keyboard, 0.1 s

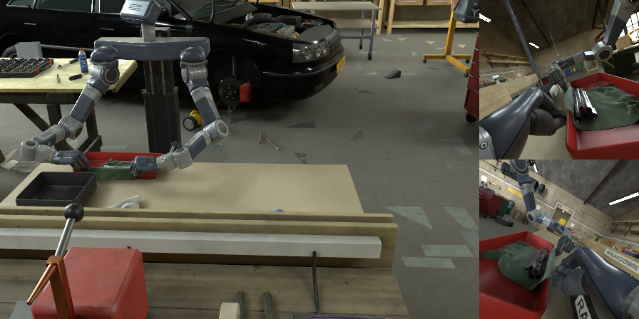R -648 872 1768, 56 81 15, 83 -54 -13, 0, tips 15 41 125, 22 54 126, 6 50 126, -10 43 56, -22 42 51. L -446 885 1751, -57 78 26, 82 55 16, 0, tips 15 -44 124, 23 -48 125, 6 -47 126, -10 -42 56, -22 -42 51. Base. Camera 1744, 0 43 90, 100 1 0

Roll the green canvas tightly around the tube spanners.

L> d1 s1 thumb 0 5 3 index 2 -3 2 middle 0 -4 2 ring 0 1 2 little 0 1 1
